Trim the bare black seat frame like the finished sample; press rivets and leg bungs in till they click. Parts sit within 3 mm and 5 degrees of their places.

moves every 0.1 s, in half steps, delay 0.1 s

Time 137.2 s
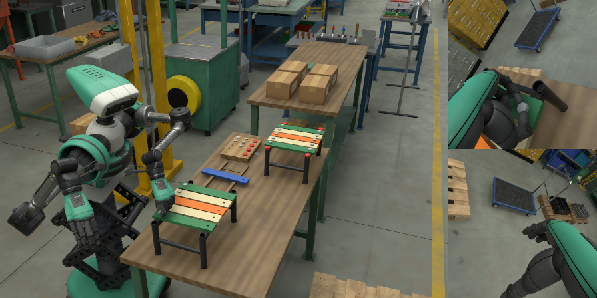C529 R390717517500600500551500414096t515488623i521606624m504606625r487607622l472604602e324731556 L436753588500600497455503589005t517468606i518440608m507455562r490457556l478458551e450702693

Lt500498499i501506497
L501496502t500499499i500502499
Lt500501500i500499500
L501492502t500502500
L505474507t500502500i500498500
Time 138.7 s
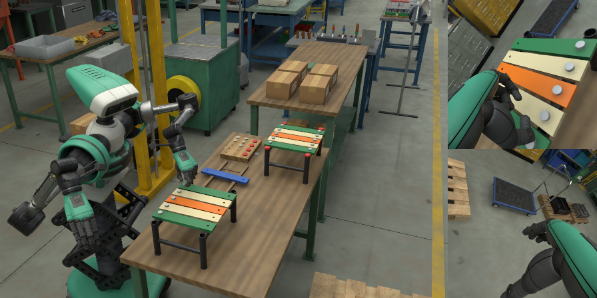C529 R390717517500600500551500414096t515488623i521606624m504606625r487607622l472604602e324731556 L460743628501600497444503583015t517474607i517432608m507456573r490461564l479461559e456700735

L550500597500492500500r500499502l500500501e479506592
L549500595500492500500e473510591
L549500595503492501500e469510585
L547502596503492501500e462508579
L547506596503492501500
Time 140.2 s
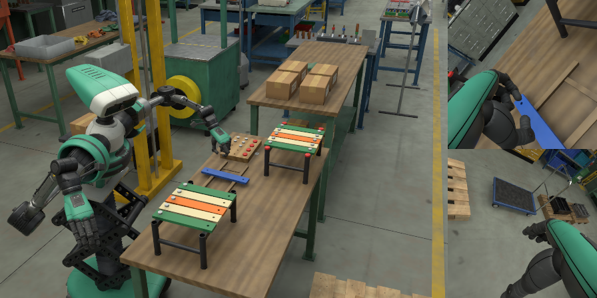C529 R390717517500600500551500414096t515488623i521606624m504606625r487607622l472604602e324731556 L496757708500600499427501568015t517474607i517432608m507456574r490460566l478461560e422711788

L539528595502492499500
L539528595500492500500
L538528598500492500500
L536530599502492499500
L535528597502490499500
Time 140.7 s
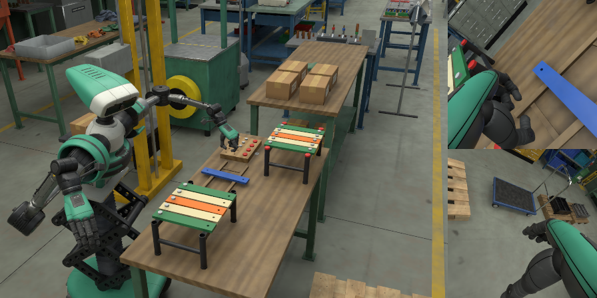C529 R390717517500600500551500414096t515488623i521606624m504606625r487607622l472604602e324731556 L506765734500600499422501562015t517474607i517432608m507456574r490460566l478461560e415712792

L533528597500490500500
L532528599500492500500
L532528599502492499500
L532530599503492501500
L531532598501492502500
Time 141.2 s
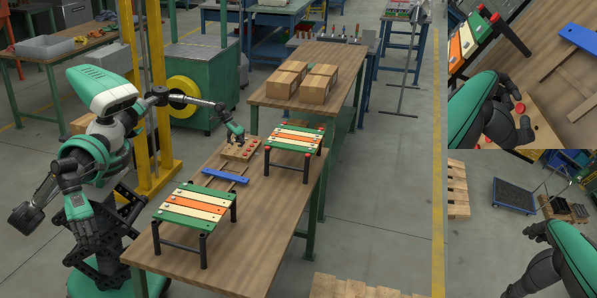C529 R390717517500600500551500414096t515488623i521606624m504606625r487607622l472604602e324731556 L515773762500600500417500556015t517474607i517432608m507456574r490460566l478461560e415713791

L531532595500490500500e520502491
L528534590502490499500e525502487
L523532569
L513534544502498499500
L506520520
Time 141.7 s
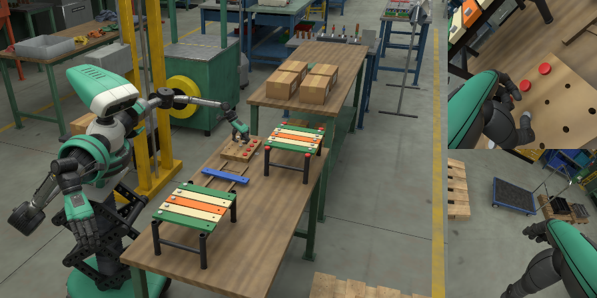C529 R390717517500600500551500414096t515488623i521606624m504606625r487607622l472604602e324731556 L521782782500600500414500551015t517474607i517432608m507456574r490460566l478461560e421715788

L501506504
hold
hold
L499508503
L498518504
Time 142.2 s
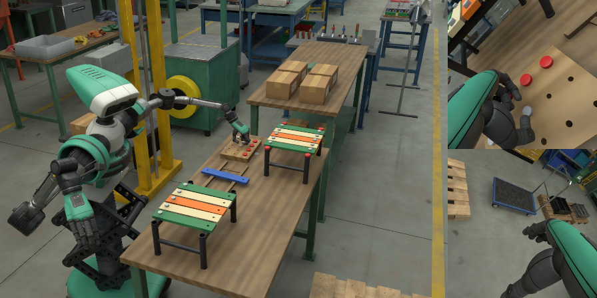C529 R390717517500600500551500414096t515488623i521606624m504606625r487607622l472604602e324731556 L521784783500600500414500551015t517474607i517432608m507456574r490460566l478461560e422716788

L497520502
L498518501t500497500i500503500
L500510500t501495500i501505500
L502504499i501505500
L500504500i500505500
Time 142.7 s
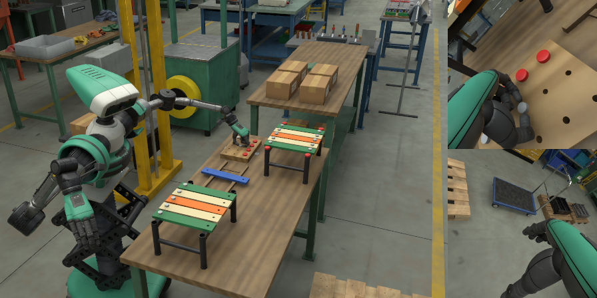C529 R390717517500600500551500414096t515488623i521606624m504606625r487607622l472604602e324731556 L521787783500600500414500551009t518470607i518436608m507456574r490460566l478461560e422717787

Lt500498500i501505500
Li501505500
Lt500502500i500501500
Lt500500499i500502499r500500499l500499499
Lt500497498i500504498m500500497r500500497l501500497
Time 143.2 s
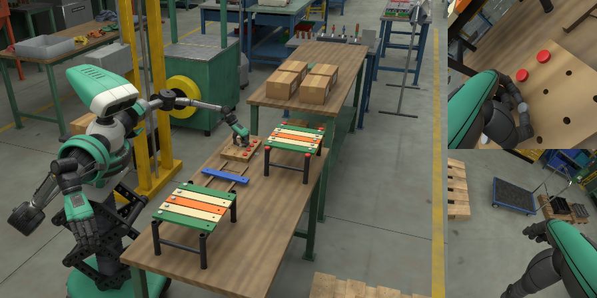C529 R390717517500600500551500414096t515488623i521606624m504606625r487607622l472604602e324731556 L521787783500600500414500551007t518470606i518440608m507456574r490460566l478461559e422717787

Lt501495498i501505498l501499497
Li501504498m500500497r500500497
Lt500494498i501506498m500500497r500500497l501500498
L497496499m500500497l500500498
L497488499m500500497r500500497l500500498
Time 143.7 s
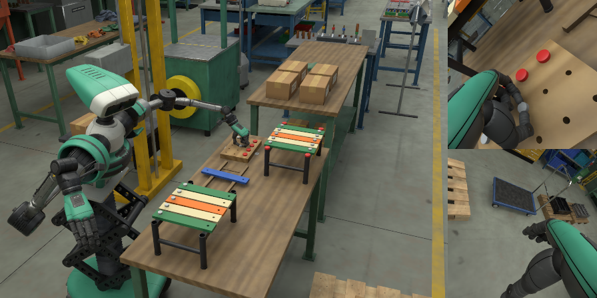C529 R390717517500600500551500414096t515488623i521606624m504606625r487607622l472604602e324731556 L521787783500600500414500551005t518468606i518440608m507456569r490460561l479461555e422717787

L500480500i501507497m500500497r500500497l500500498
L500476500
L500472500m500500497r500499498l500499498
L500468500
L499454498
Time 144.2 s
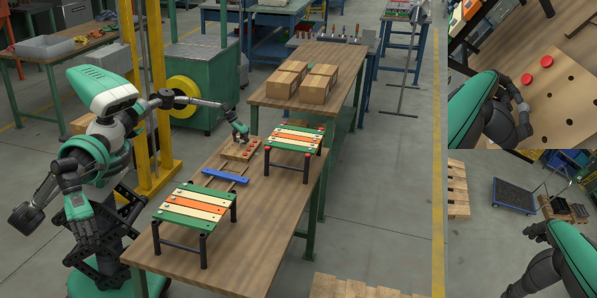C529 R390717517500600500551500414096t515488623i521606624m504606625r487607622l472604602e324731556 L521781783500600500414500551005t518468606i518440608m507456565r490459558l479460552e421715788

L498442489m500499498r499499499l500499499
L495446457
L492454421500502500500
L490464400501504502500r500499499l500499499
L488470394499506503500
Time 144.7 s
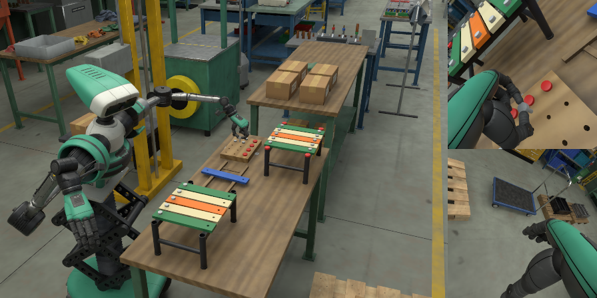C529 R390717517500600500551500414096t515488623i521606624m504606625r487607622l472604602e324731556 L519768769500600501414500552005t518468606i518440608m507455563r490458557l478458551e417712790

L488474391498506501500
L488474394
L488474394500504500500e514492493
L488474394500506500500e521490488
L490474393e526492485
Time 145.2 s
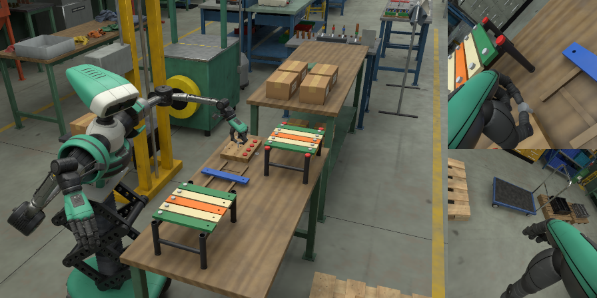C529 R390717517500600500551500414096t515488623i521606624m504606625r487607622l472604602e324731556 L516761739500600501417500556005t518468606i518440608m507455563r490458556l478458551e421711788

L488476394498504501500e532492480
L488474394498504501500e536490475
L488472394500504500500e538490474
L488474394500504500500
L486476395500506500500
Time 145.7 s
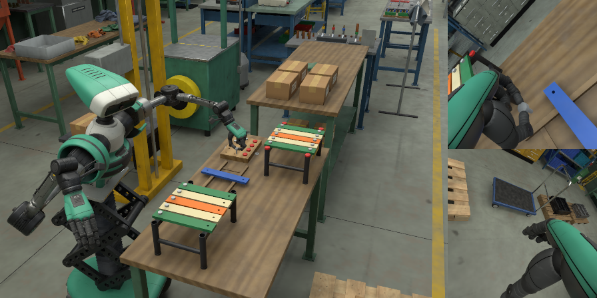C529 R390718517500600500551500414096t515488623i521606624m504606625r487607622l472604602e324731555 L513754710499600501419499558005t518468606i518440608m507455563r490458556l478458551e431709781

L490470393
L486474395498504501500
L486474395500504500500
L489474396499504498500e544480441
L490474393499504498500e542476434
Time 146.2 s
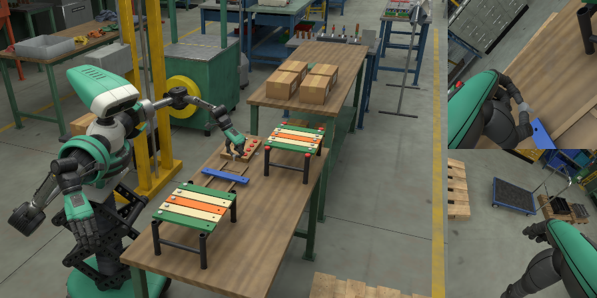C529 R390717517500600500551500414096t515488623i521606624m504606625r487607622l472604602e324731555 L510747681500600500421500562005t518468606i518440608m507455563r490458556l478458551e444705767

L488474394500504500500e541480428
L488480394500504500500e539486422
L488480394499504498500e534482418
L487488393500504500500
L487492393500504500500
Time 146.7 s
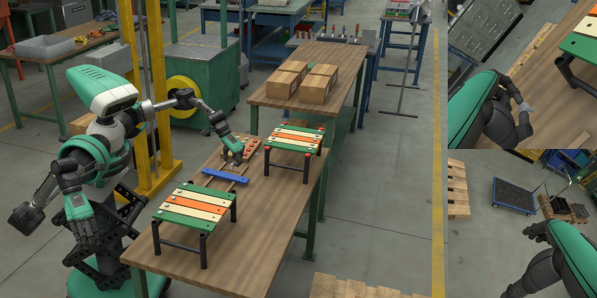C529 R390717517500600500551500414096t515488623i521606624m504606625r487607622l472604602e324731556 L507741652500600501424499565005t518468606i518440608m507455563r490458556l478458551e454700745

L488496391499506498500
L488498391e511494407
L487500393497504499500e505492405
L488502399
L492512421499502498500
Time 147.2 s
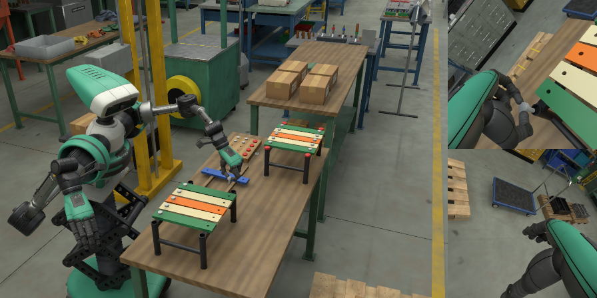C529 R390717517500600500551500414096t515488623i521606624m504606625r487607622l472604602e324731556 L503741623499600500426500568005t518468606i518440608m507455563r490458556l478458551e456699719

L495520450499502498500
L499514477
hold
hold
hold
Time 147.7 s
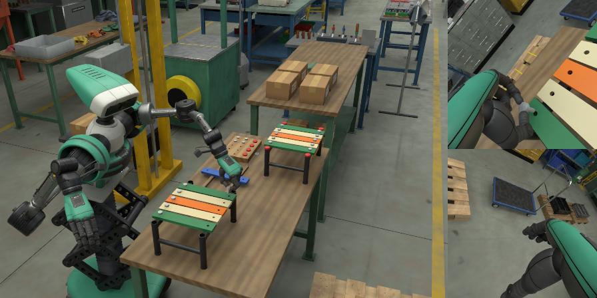C529 R390717517500600500551500414096t515488623i521606624m504606625r487607622l472604602e324731556 L503744616500600500427500568005t518468606i518440608m507455563r490458556l478458551e456701713

L499508503508500490500
L501518504514500481500
L499520503510500486500
L498520501
L498522501t501495498r500499500
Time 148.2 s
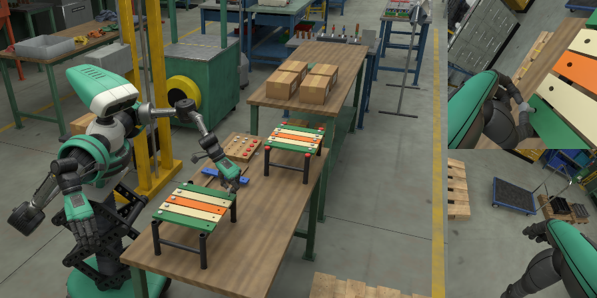C529 R390717517500600500551500414096t515488623i521606624m504606625r487607622l472604602e324731556 L503748616509599506427502568005t518468606i518440608m507455563r490458556l478458551e455701712

L501520502
L501516502
L498512501
L498506501
hold
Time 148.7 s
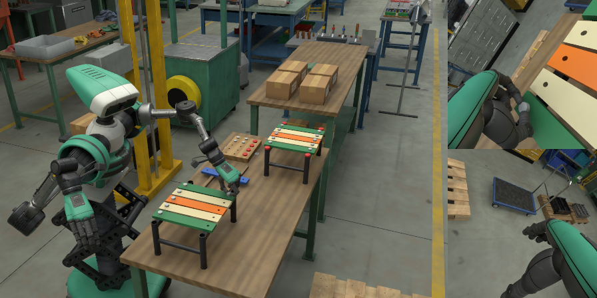C529 R390717517500600500551500414096t515488623i521606624m504606625r487607622l472604602e324731556 L503752617509599506427502568005t518468607i518440608m507455563r490457556l478458551e456703712

hold
Lt501498499i501504498
L500498500t499500500i500501500
L500496500t500501500i500499500
L501492502t500502500i500498500
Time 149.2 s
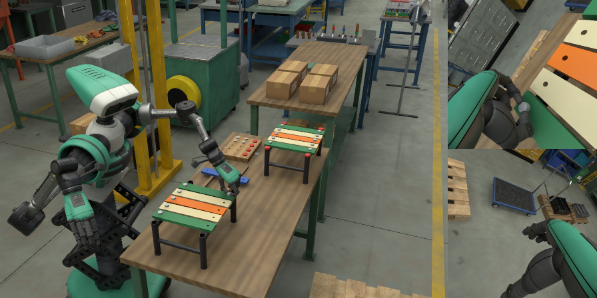C529 R390717517500600500551500414096t515488623i521606624m504606625r487607622l472604602e324731556 L503752617509599506427502568006t518469607i518439608m507455563r490457556l478458551e456702712

L503474508t500503500i500498500e499482506
L505456518t500503500i500497500
L517458549500498500500t499505500i499494500m500501504r500501502l501502502
L530470582498496501500t499503499m500501506r500502506l500501502
L535482600499494503500m500500507r500501505l500501504e502494581
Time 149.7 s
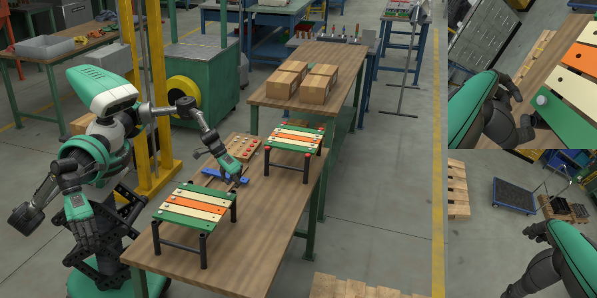C529 R390717517500600500551500414096t515488623i521606624m504606625r487607622l472604602e324731556 L507744627509599506426503567014t517474607i517433608m507456566r490458558l478459552e456699721

L533490604499494503500m499500506r500501503l500501503e498496582
L530494603499494503500m499500505r500500502l501502504e494500579
L529496602499494503500m500501504r500500502l501502503e488502578
L529498602r500500502l501501504
L527500603498496501500r500500502l500500502
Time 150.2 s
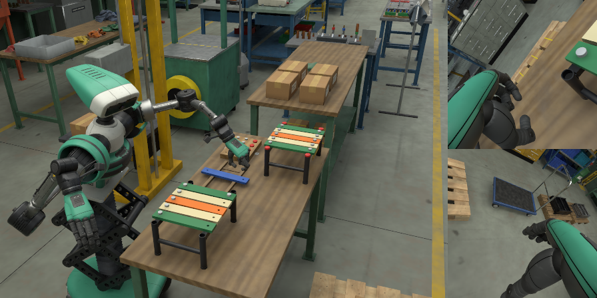C529 R390717517500600500551500414096t515488623i521606624m504606625r487607622l472604602e324731556 L515742655507600505423502563015t517474606i517432608m506457574r490459563l479461558e454699743

L523500603499494503500r500500502
L521500605499494503500l500500501
L518502604501494502500r500501501e471504564
L517506605500494500500r500501501e469502560
L513512603498494501500
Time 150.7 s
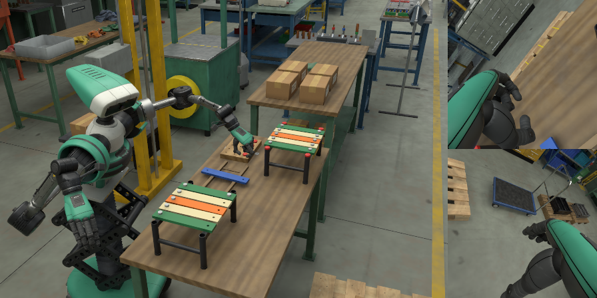C529 R390717517500600500551500414096t515488623i521606624m504606625r487607622l472604602e324731556 L521743683506600505419502559015t517474606i517432608m507457574r490460566l479461560e446702762

L510518602
L507524602499496503500
L504530601499494503500
L503532603498494501500
L502534601498494501500
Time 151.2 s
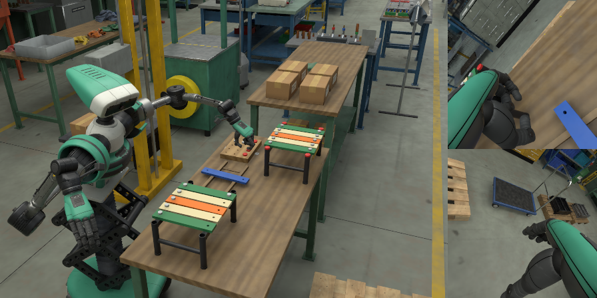C529 R390717517500600500551500414096t515488623i521606624m504606625r487607622l472604602e324731556 L522750711504600503416502555015t517474606i517432608m507457574r490460566l479461560e435707777

L502534601499494503500
L502532601501494502500e459506533
L502534601500494500500e460504530
L500532599498494501500
L499534600499494503500
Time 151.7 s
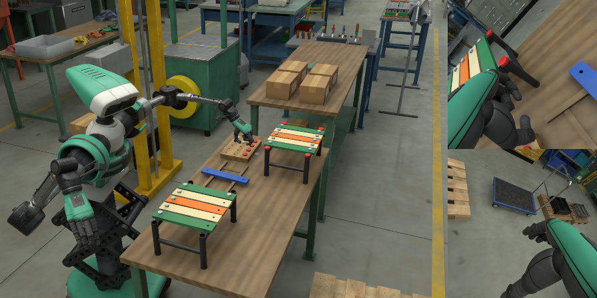C529 R390717517500600500551500414096t515488623i521606624m504606625r487607622l472604602e324731556 L522759739502600503414501550015t517474606i517432608m507457574r490460566l479461560e425710786

L496534600498494501500
L492534601498496501500
L490532602498496501500
L487532601500494500500
L485534598500494500500
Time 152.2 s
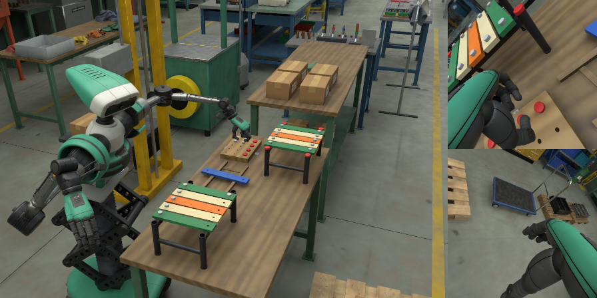C529 R390717517500600500551500414096t515488623i521606624m504606625r487607622l472604602e324731556 L520769766501600501411501546015t517474606i517432608m507457574r490460566l479461560e417712791

L483534599498494501500
L482534600499494503500
L482534597499494503500
L484536589498494501500
L488538567
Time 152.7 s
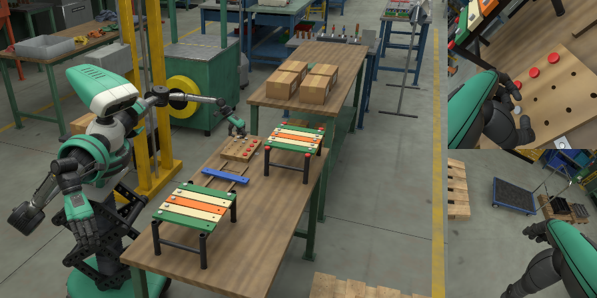C529 R390717517500600500551500414096t515488623i521606624m504606625r487607622l472604602e324731556 L515778793500600500409500541015t517474606i517432608m507457574r490460566l479461560e414713792

L492534542
L498520518
L499506506
hold
hold
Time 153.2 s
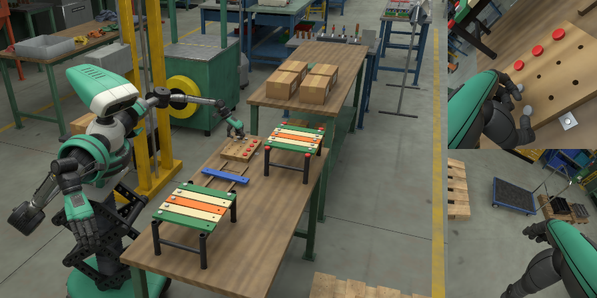C529 R390717517500600500551500414096t515488623i521606624m504606625r487607622l472604602e324731556 L514783798500600500409500541015t517474606i517432608m507457574r490460566l479461560e415714791

L500508500
L500518500
L499522498
L497518499t500498500i500503499
L500510500t500495500i501506499
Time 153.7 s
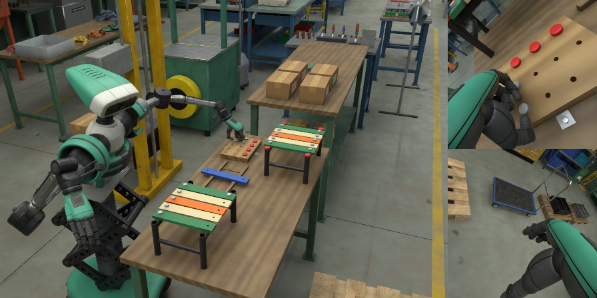C529 R390717517500600500551500414096t515488623i521606624m504606625r487607622l472604602e324731556 L514787798500600500409500541014t517474606i517433608m507457574r490460566l479461560e416715791

L500506500
Li500505500
Li500504500
Lt500498501i500504501
Lt500502500i500500501
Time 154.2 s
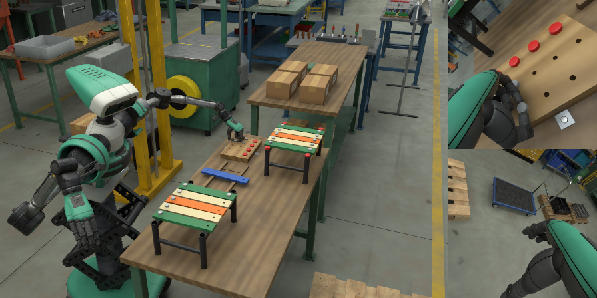C529 R390717517500600500551500414096t515488623i521606624m504606625r487607622l472604602e324731556 L514787798500600500409500541006t517469607i518440608m507457574r490460566l479461560e416716791

Lt500499499i500501499m500500499r500500499l500499499
Lt501497498i501504498m500500497r500500497l501500497
Lt501495498i501505498
Lm500500497r500500497l501499497
Lt500495498i501506498m500500497r500500497l501499497
L500496500m500500497
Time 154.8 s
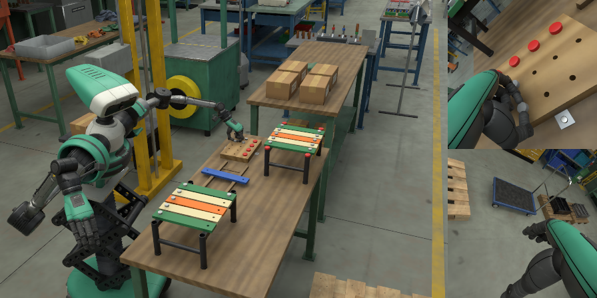C529 R390717517500600500551500414096t515488623i521606624m504606625r487607622l472604602e324731556 L514787798500600500409500541005t518468606i518440607m507457570r490460562l479460556e416716791

L500488500m500500497r500500497l500500498
L500480500i501507497m500500497r500500497l500500498
L500476500
L500472500m500500497r500499498l500499498
L500468500
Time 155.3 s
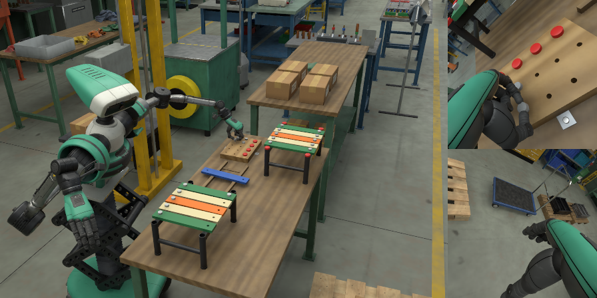C529 R390717517500600500551500414096t515488623i521606624m504606625r487607622l472604602e324731556 L514783798500600500409500541004t518468606i518440608m507457566r491460558l479460553e415714791

L499456498
L500444490m500499498r499499499l500499499
L506446459
L511456424500504500500
L514466403500506500500m500499500r500499499
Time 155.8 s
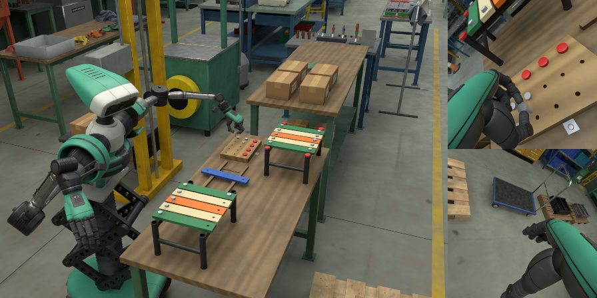C529 R390717517500600500551500414096t515488623i521606624m504606625r487607622l472604602e324731556 L515771792500600500409500541005t518468606i518440608m507456563r490459557l478458551e412712793

L515472398500506500500
L516474397
L513476396498506501500
L512476397498506501500
L512476397500506500500
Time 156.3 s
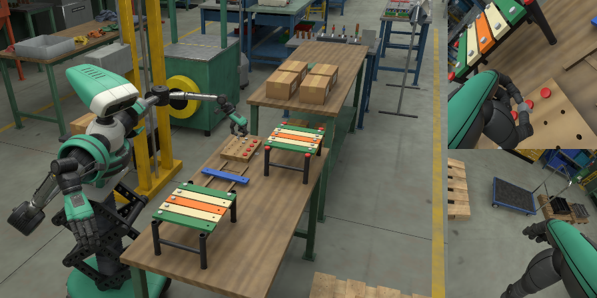C529 R390717517500600500551500414096t515488623i521606624m504606625r487607622l472604602e324731556 L519764765500600500411500546005t518468606i518440608m507455563r490458556l478458551e417712791

L511474396500506500500e532494483
L506474396500506500500e535490481
L503474396
L502476397500504500500
L502474397499506498500
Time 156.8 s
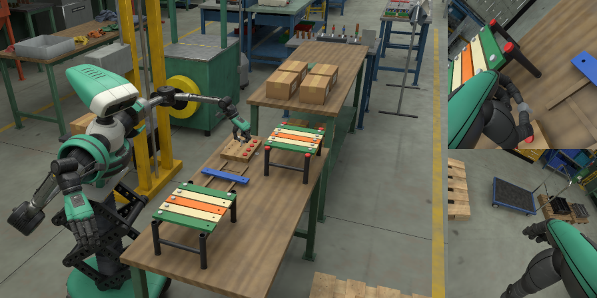C529 R390717517500600500551500414096t515488623i521606624m504606625r487607622l472604602e324731556 L521757736500600500413500550005t518468606i518440608m507455563r490458556l478458551e426711785

L499476396500506500500
L496476396500506500500
L496476396500506500500
L495476397498506501500e544486455
L493474398e541482454
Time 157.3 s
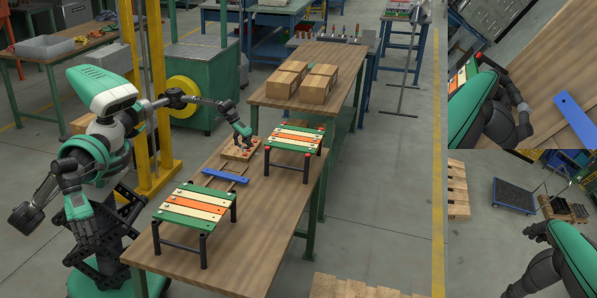C529 R390717517500600500551500414096t515488623i521606624m504606625r487607622l472604602e324731556 L521750708500600501416499555005t518468606i518440608m507455563r490458556l478458551e438709775

L490474398499504498500
L487476397499506498500
L486472398500506500500
L484474399500506500500
L483476398e534480433
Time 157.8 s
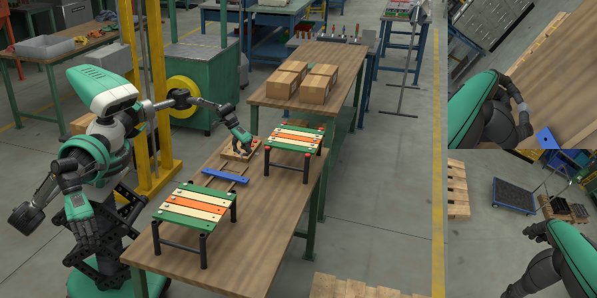C529 R390717517500600500551500414096t515488623i521606624m504606625r487607622l472604602e324731556 L518743680500600500419500558005t518468606i518440608m507455563r490458556l478458551e449706759

L481478399500504500500e530480431
L480478397500506500500e526482429
L479482398499506498500e524488425
L479486398499506498500e518488424
L476490398e513488423
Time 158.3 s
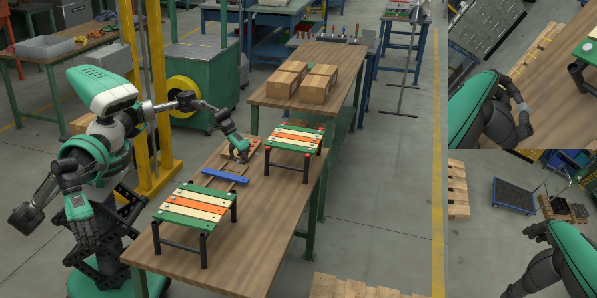C529 R390717517500600500551500414096t515488623i521606624m504606625r487607622l472604602e324731556 L512738651500600500422500562005t518468606i518440608m507455563r490458556l478458551e455701739

L471496398500504500500e509490418
L469500398500506500500e505494416
L469504398499506498500e501498417
L468508401499506498500e495500416
L466512402499506498500e490502415
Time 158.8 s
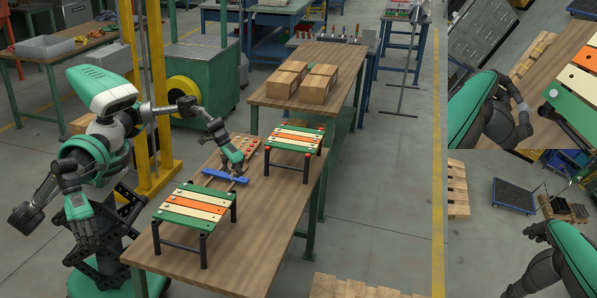C529 R390717517500600500551500414096t515488623i521606624m504606625r487607622l472604602e324731556 L504738623500600500425500566005t518468606i518440608m507455563r490458556l478458551e456700716

L465518407e486506420
L472528432500504500500e487510439
L485526457t499496498i502508496r500499500e491514462
L494516480e494506485
Le499506498
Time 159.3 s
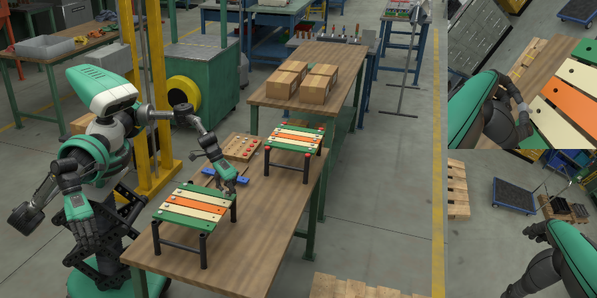C529 R390718517500600500551500414096t515488623i521606624m504606625r487607622l472604602e324731556 L497744604500600501427499569005t517468606i519440608m507455563r490457556l478458551e453702702

hold
Lt499498499i500505498
Lt500500499i500504498m500500501r500500501l500500501
L499508503497500499500m500501502r500501502
L499518503494500499500m500501503l501501502
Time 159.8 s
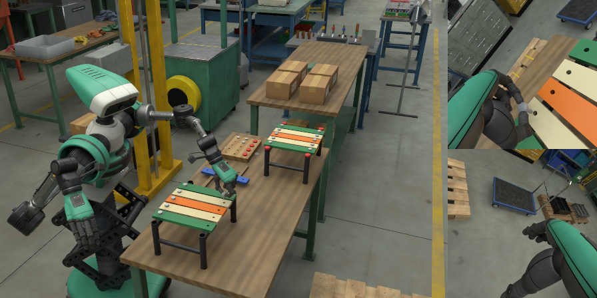C529 R390717517500600500551500414096t515488623i521606624m504606625r487607622l472604602e324731556 L497744604500600500427500569006t517468606i518440608m507455563r490457557l478458551e453703702

L499522503494500499500r500501502
L498522501
L497522499
L500520500
L500518500
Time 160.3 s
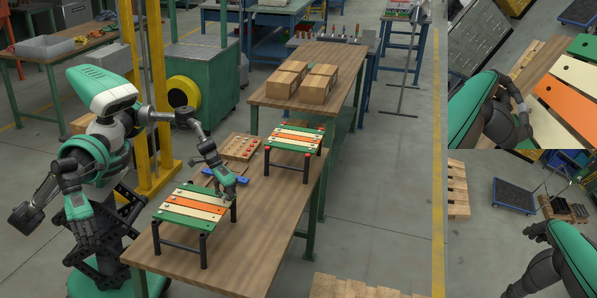C529 R390717517500600500551500414096t515488623i521606624m504606625r487607622l472604602e324731556 L497750604501600497427502569005t517469606i518440607m507456566r490458559l479459553e454706704

L500516500
L500514500t500498500m500500501l500500501
Lt500499500
L498500501
Lt500499499
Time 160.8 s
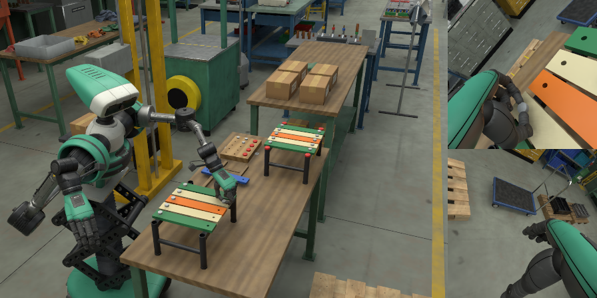C529 R390717517500600500551500414096t515488623i521606624m504606625r487607622l472604602e324731556 L497754604500600497427502569005t517468607i518440608m507456567r490458559l479459554e454707704

Li500503499
Lt500499500i500501500
L498496501t500501500i500499500
L500494500t500502500
L501492502t500503500i500498499
